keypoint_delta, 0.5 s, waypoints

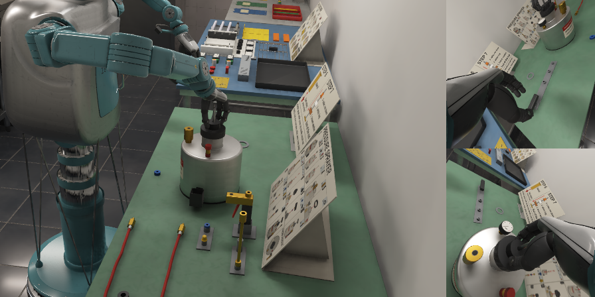R 10 624 1311, 0 100 -1, 70 1 71, 35, tips 16 21 124, 24 72 125, 6 72 125. L -100 621 1812, 0 100 0, -81 0 58, 40, tips 15 -19 124, 24 -74 125, 7 -75 125. Base. Camera 868, 3 48 88, 100 -6 0

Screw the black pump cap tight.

R503500499498500546501499456t500511498i499494499m500495499 L500499500496500502504500497t500500500i500499500m500500500
